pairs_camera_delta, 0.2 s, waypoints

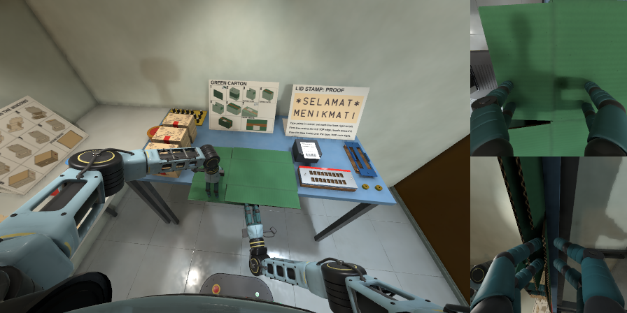R 69 226 713, -12 -83 54, -2 54 84, 14, tips 19 -15 130, 19 15 131, -19 15 131, -19 -16 131. L -93 129 752, 2 59 81, 13 -80 58, 106, tips 19 61 131, 19 -61 132, -19 -61 131, -19 62 131. Base. Head 6 49. Camera 670, 0 -66 -75

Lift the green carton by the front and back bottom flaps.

R: position x=+0 y=-5 z=+4 rotation rx=-0.3 ry=+0.0 rz=-0.1 grip=-7 thumb thumb_x=+0 thumb_y=+3 thumb_z=+1 index index_x=+0 index_y=-5 index_z=+0 middle middle_x=+0 middle_y=-5 middle_z=+0 ring ring_x=+0 ring_y=+4 ring_z=+0 | L: position x=-1 y=+4 z=+3 rotation rx=+0.3 ry=-0.1 rz=+0.2 grip=-1 thumb thumb_x=-1 thumb_y=+0 thumb_z=+0 index index_x=+0 index_y=+0 index_z=+0 middle middle_x=+0 middle_y=+2 middle_z=+1 ring ring_x=+0 ring_y=-1 ring_z=+0 | base forward=+0 left=+0 turn_left=+0.0 | head pan=+0.1 tilt=+0.0
